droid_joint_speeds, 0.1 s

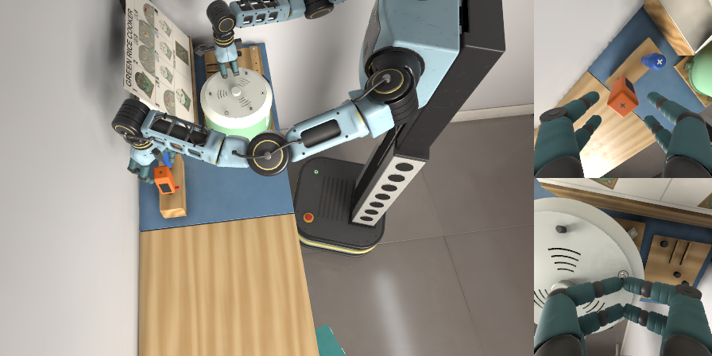R joints 43 4 -41 71 30 -103 100, 519 -57 959, 0 0 -100, 48 -88 0, 0, tips 19 -8 109, 19 7 109, -19 6 108, -19 -6 108. L joints 64 33 -45 49 54 -96 70, 604 360 1035, 0 0 -100, -44 -90 0, 62, tips 19 39 131, 19 -39 131, -19 -39 131, -19 39 131. Torso joints 839. Base. Camera 237 772 1971, 7 -42 -90, -98 -20 2

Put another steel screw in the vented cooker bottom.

[0.01, -0.01, 0.00, -0.03, 0.00, 0.02, -0.01, 1.00, 0.000, 0.000, 0.000, 0.000, 0.000, 0.000, 0.000, 0.000, 0.000, 0.000, 0.000, 0.000, 0.00, 0.00, 0.00, 0.01, 0.00, 0.00, 0.00, 0.45, 0.000, 0.000, 0.000, 0.000, 0.000, 0.000, 0.000, 0.000, 0.000, 0.000, 0.000, 0.000, 0.000, 0.000, 0.000, 0.00]
